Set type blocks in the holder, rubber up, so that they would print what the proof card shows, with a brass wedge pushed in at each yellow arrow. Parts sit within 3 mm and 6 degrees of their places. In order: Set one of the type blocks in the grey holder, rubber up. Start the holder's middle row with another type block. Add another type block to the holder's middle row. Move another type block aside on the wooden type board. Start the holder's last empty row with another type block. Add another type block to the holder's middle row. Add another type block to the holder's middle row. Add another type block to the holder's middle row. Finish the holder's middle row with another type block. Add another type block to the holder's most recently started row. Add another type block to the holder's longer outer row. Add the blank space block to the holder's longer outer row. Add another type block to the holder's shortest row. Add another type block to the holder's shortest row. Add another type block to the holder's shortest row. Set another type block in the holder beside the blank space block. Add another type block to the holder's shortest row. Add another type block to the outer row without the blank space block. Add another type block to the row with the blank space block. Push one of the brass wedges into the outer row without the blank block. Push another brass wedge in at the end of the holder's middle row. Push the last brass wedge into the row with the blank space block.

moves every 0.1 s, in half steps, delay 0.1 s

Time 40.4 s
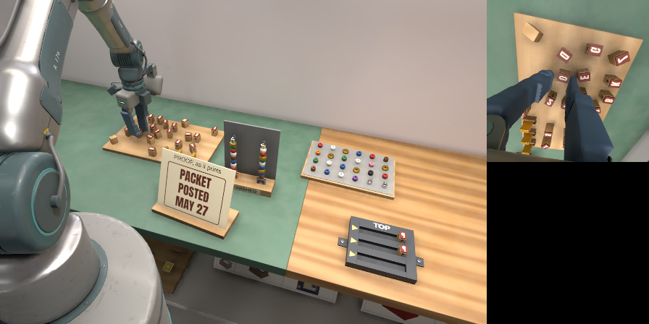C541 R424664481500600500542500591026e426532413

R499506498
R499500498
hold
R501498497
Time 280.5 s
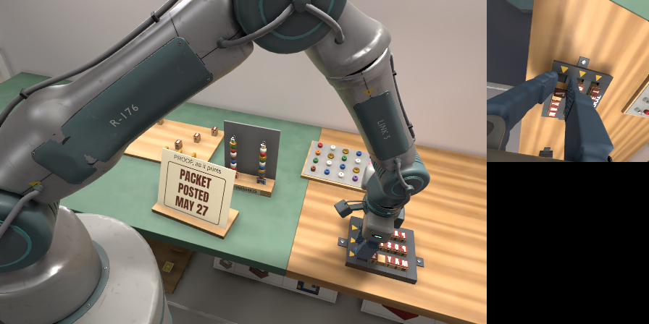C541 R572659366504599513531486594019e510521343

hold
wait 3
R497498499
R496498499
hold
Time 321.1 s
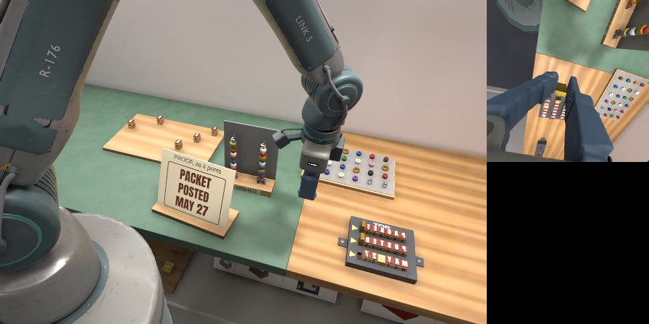C541 R540628381502599511531489594018e482495346

R595576454501500497500
R588578461
R568572470
R546564481501500497500
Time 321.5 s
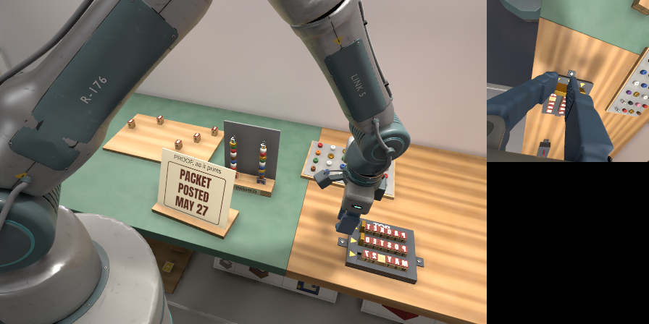C541 R562646370503599513531487594018e500509344

R522548491
R507534496
hold
R497504499
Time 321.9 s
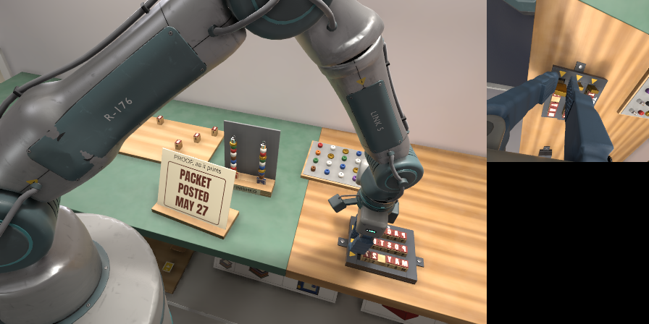C541 R569656367504599513531486594018e508518343

hold
hold
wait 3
R499508498
R502518499
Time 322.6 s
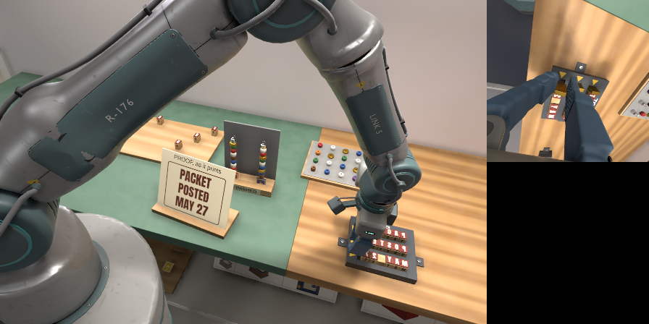C541 R569657367504599513531486594018e508519343

R504520499
R503516497498500501500
R501510497496500501500
R499506498494500502500
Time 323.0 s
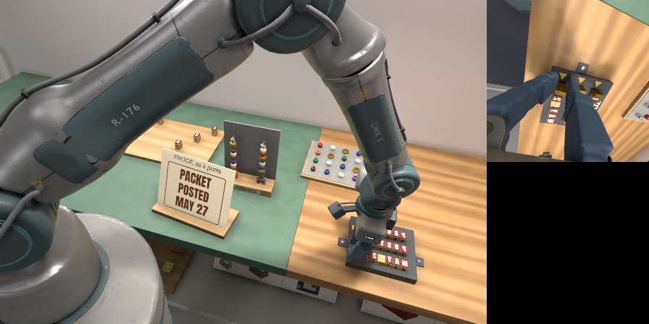C541 R569662367504599513531487594018e510522344

R497504499492500502500
R497504499490500503500
R498504501489500504500
R498506501489500504500
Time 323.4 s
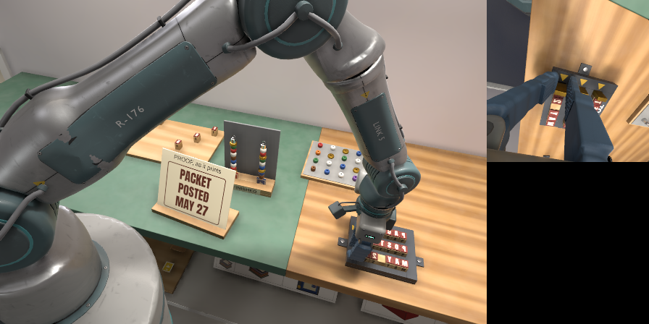C541 R570663367502600507531493595018e511524346

R500508500
R499506498
R497504499
hold
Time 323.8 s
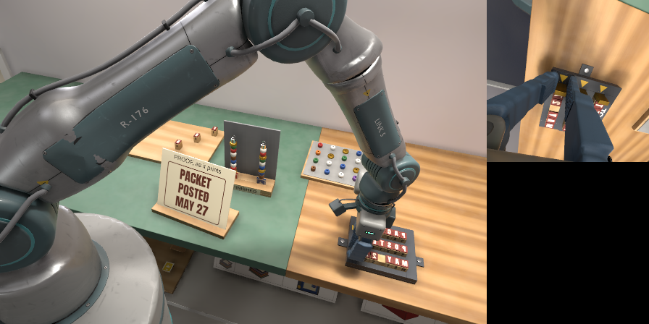C541 R570665368500600502531498595018e512526348

hold
hold
R497498499500500500510
R497496499500500500504
hold
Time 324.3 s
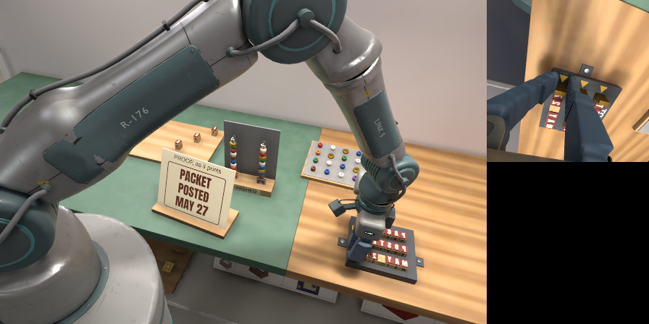C541 R570665368500600501531499595018e512526348

R498496501502500499500
hold
hold
hold
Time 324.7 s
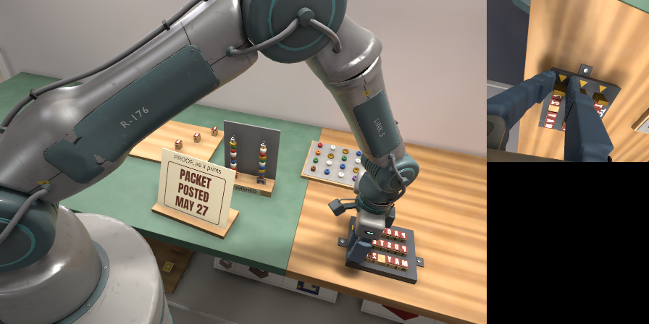C541 R570665368500600502531498595022e512526348

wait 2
R497482499
R497468499
R499460498
R499464496
